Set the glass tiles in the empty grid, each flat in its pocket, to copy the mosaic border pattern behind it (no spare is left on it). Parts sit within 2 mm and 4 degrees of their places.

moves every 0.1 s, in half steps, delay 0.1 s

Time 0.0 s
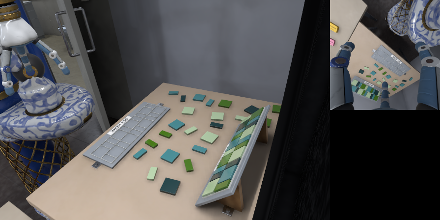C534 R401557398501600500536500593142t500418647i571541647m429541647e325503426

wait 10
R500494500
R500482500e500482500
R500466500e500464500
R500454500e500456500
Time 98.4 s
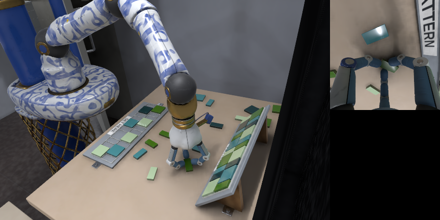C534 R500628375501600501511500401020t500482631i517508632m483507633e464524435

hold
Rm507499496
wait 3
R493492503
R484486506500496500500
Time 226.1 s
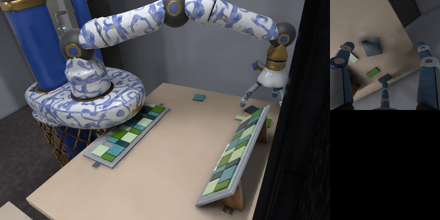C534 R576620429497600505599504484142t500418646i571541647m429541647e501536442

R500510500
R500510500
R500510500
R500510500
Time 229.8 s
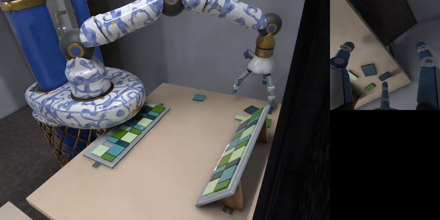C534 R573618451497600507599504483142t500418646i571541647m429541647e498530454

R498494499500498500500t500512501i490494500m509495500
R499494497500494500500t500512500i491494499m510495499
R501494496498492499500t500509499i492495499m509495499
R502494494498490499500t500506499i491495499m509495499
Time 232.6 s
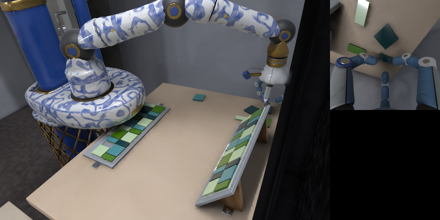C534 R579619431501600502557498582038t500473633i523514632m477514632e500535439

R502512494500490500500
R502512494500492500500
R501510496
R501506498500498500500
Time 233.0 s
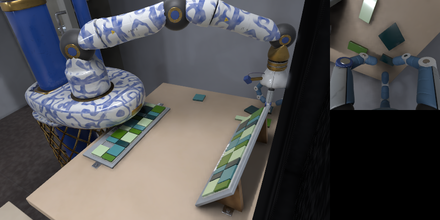C534 R579622429500600502551498586038t500473633i523514632m477514632e501537438

R500506500
hold
R500502500
hold
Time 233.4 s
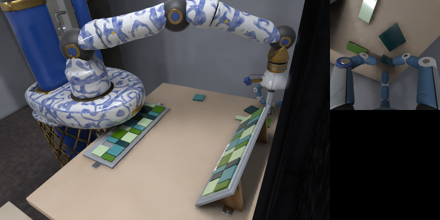C534 R579623429500600502550498586038t500473633i523514632m477514632e501538438

R500502500
hold
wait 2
R500508500
R500516500
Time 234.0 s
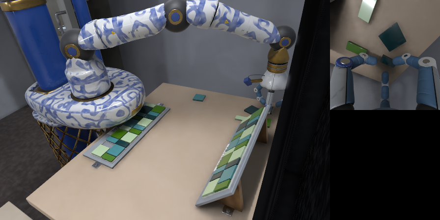C534 R579623429500600502551498586038t500473633i523514632m477514632e501539438

R500520500
R500520500
hold
R500504500
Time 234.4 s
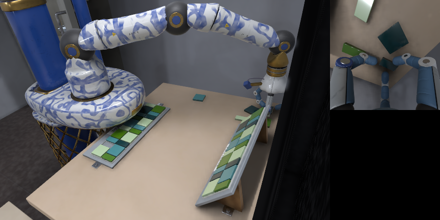C534 R579627429500600502551498586038t500473633i523514632m477514632e501541438

hold
hold
Rt500505500i495497500m504497500
Rt500511500i491494500m509494500
Rt500511500i490494500m510494500
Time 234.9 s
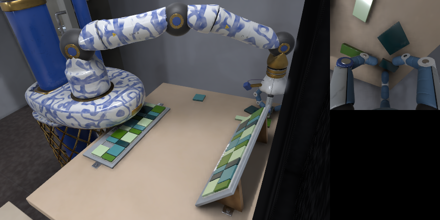C534 R579628429500600502551498586033t500476633i521512633m479512632e502542438

Rt500509500i491495500m509495500
Rt500499500i499500499m501500500
Rt500497498i495498496m504499496
Rt500499497i493497494m506497494
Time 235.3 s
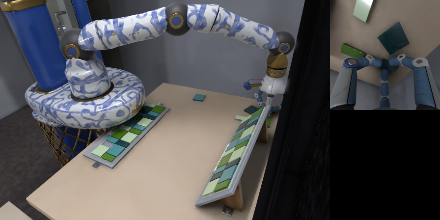C534 R579628429500600502551498586020t500483633i517509634m483509634e502541438

hold
Rm506498496
hold
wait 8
R490492500
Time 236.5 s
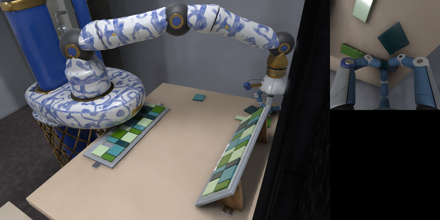C534 R579628429500600502551498586020t500482631i517507633m483507632e502542438

R478482500500504500500e488448514
R458476498500512500500
R435476496500518500500
R408476492501524503500
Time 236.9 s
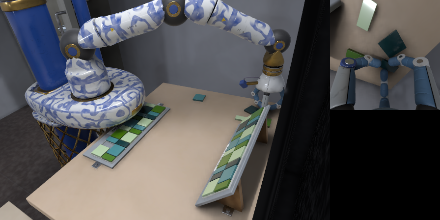C534 R574625429501600502554498584020t500482631i517507633m483507632e499531440

R387476488501530503500
R376480483502536504500
R371484476501540506500
R368486470501544506500
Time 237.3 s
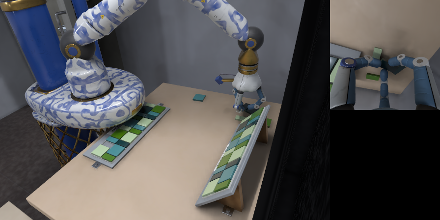C534 R552620427501600503571497571020t500482631i517507633m483507632e489508442

R369488465500546507500e448438498
R372490460502546508500m507499497e453448494
R375492455502548508500
R377492449500550507500
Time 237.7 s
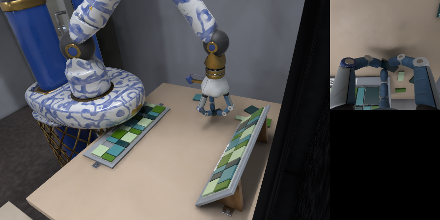C534 R524618420499600504590499544020t500482631i517507633m483507632e477494440

R378494445500552507500
R380496442500552507500
R379498439500552507500
R381498440499552509500
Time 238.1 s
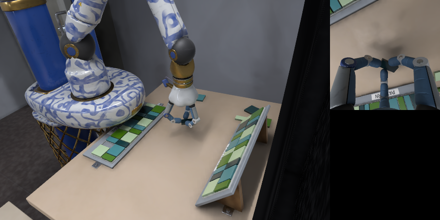C534 R498617408497600505600503507020t500482631i517507633m483507632e467486434

R378500440499552509500
R385500445497550508500e476494469
R393502451498544506500e482498470
R412504461498536506500e486500471
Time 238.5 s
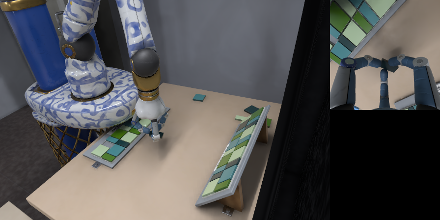C534 R472617396495600506595507470020t500482631i517507633m483507632e460482426

R430504471498528506500
R450504480499518504500
R469506488498512503500
R485504494499506502500m507499496
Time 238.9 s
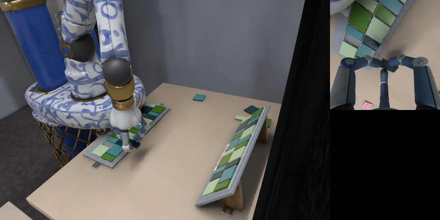C534 R456618389494600507586509450020t500482631i517507633m483507632e457482420

hold
hold
hold
B496500500
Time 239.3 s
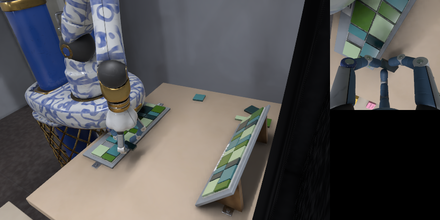C534 R454618388493600507585509448020t500482631i517507633m483507632e456483419

B483498500
B467497500
B455496500
B453496500
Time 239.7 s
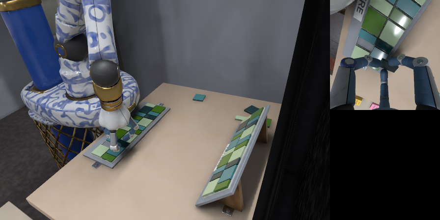C534 R446618393493600507585510448020t500482631i517507633m483507632e450483423

B459496500
B471497500
hold
hold
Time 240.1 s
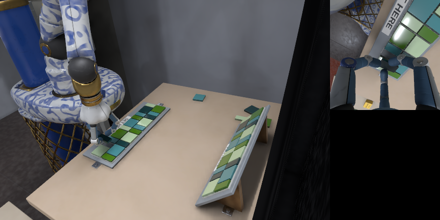C534 R432618400493600507585509448020t500482631i517507633m483507632e435483431

hold
hold
hold
hold
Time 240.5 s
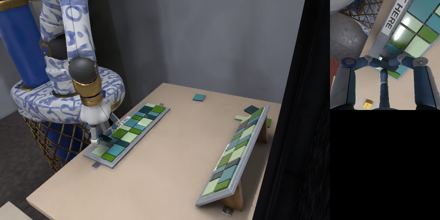C534 R432618400493600507585509448020t500482631i517507633m483507632e435483431

hold
R502498501
R503498502
R503510502
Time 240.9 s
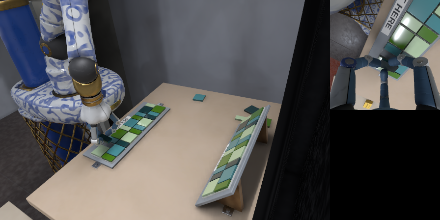C534 R433618400493600507585509448020t500482631i517507633m483507632e435483431

R501522506497500501500
R499522504
R498514506
R498508503
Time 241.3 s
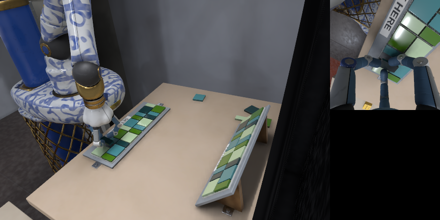C534 R433622401493600506585509448020t500482631i517507633m483507632e436484429

R499504502
R500502500
hold
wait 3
R499502502503500502500
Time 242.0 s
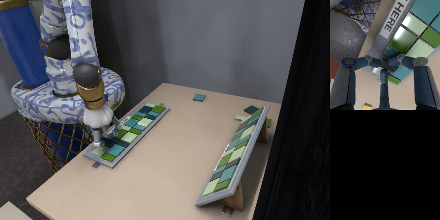C534 R433623401493600505585509448020t500482631i517507633m483507632e437485428

R499506504505500506500
R501510503504500508500
R501510503
R499508502502500501500
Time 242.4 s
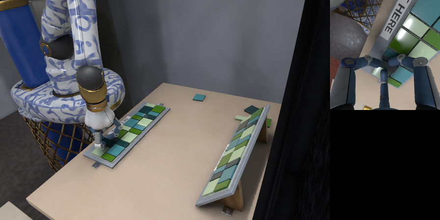C534 R433624402489599508584514448020t500482631i517507633m483507632e440487428

R500504500
R501502498
hold
hold
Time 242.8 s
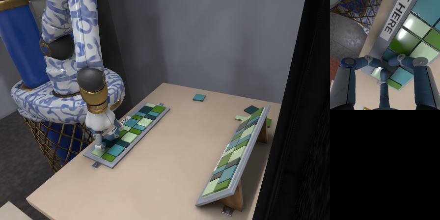C534 R433625402489599509584514448020t500482631i517507633m483507632e441488427

Ri495499497m505499497
Rt500501500i498500499m502500499
Rt500499500i501500500m499500500
Rt500498500i501501500m499501500
Rt500497500i502501500m498501500
Rt500496500i504503500m496503500
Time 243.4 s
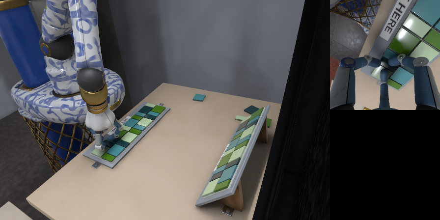C534 R433625402489599509584514448022t500481631i518508633m482508632e441488427

Rt500496501i503503500m497503500
Ri502503500m498503500
Ri501502500
Rt500499501
Ri500501500
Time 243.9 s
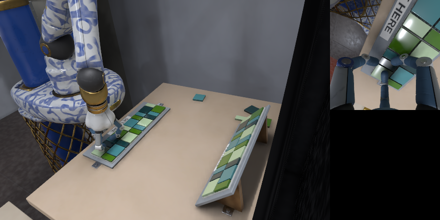C534 R433625402489599509584514448032t500476632i521511633m479511632e441488427

hold
Rm500501500
R500498500t500498500i502502500m498502500
R502488497t500492501i507504501m493505501
R506474495t500489505i512507507m488507507
R514454490t500488508i511506508m489506508
R522436489498500499500
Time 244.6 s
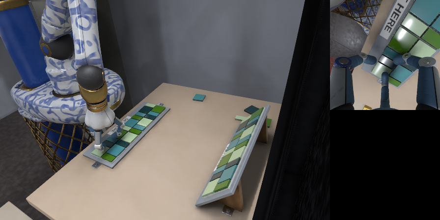C534 R433622401489599509584514448046t500469634i527516635m473516634e440486429

R543420486498500496500t500495504
R563414485496500495500t500499501
R587422475495500494500t500497501
R605436468494500491500t500499500
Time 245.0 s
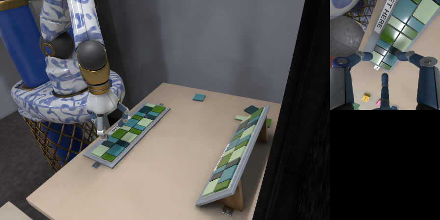C534 R442606398491599507585511448062t500461641i534519641m466519640e432479440

R613454463494500491500t500501499e524510511
R609470466494500491500t500502499e538518504
R593482471496500492500e537520499
R574492478497500491500e531518494
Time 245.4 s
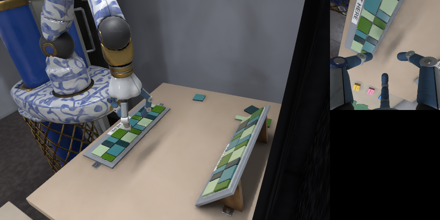C534 R464595391497600503585504447062t500461641i534519641m466519640e436480443

R550500484
R533502491498500496500
R516504494
R507502497
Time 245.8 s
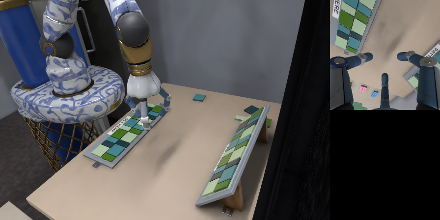C534 R476594388500600501585500447062t500461641i534519641m466519640e441484442

hold
hold
hold
hold
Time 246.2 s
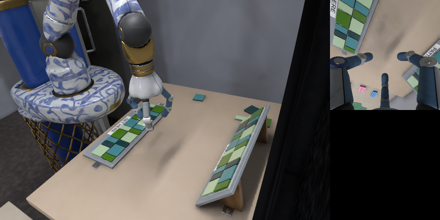C534 R477595387501600501585500447062t500461641i534519641m466519640e442484442

hold
hold
hold
hold
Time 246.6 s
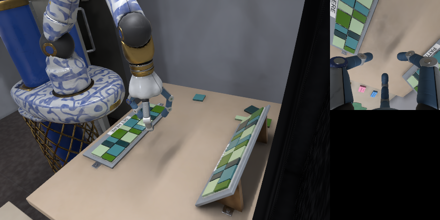C534 R477595387501600501585500447062t500461641i534519641m466519640e442484442

hold
hold
hold
hold
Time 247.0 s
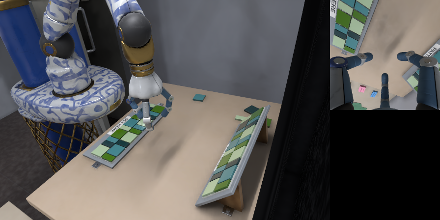C534 R477595387501600501585500447062t500461641i534519641m466519640e442484442

done
